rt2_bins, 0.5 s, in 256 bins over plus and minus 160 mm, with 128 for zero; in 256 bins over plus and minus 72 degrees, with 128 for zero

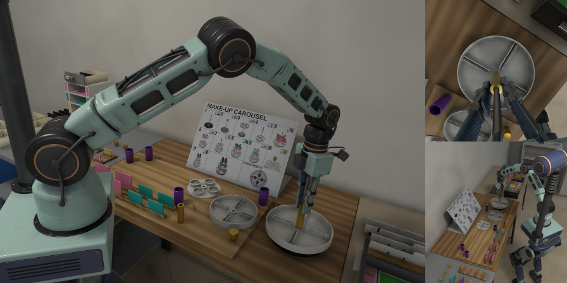R 632 70 125, 0 -1 -100, 0 -100 1, 21. Base. Camera 159 -562 639, 25 88 -40, 97 -26 5

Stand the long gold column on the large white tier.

0 128 128 128 128 128 128 190 128 128 128
